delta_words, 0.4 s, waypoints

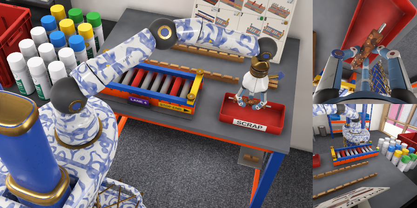R 335 993 883, 0 100 0, -30 0 -95, 30, tips 0 -20 148, 19 15 147, -20 14 147. Base. Camera 1077, -1 75 66, 100 1 0

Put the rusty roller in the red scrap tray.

R right 5 down 25 near 10 ccw 1 close 14t500537477i495474492m504473492 B500500500
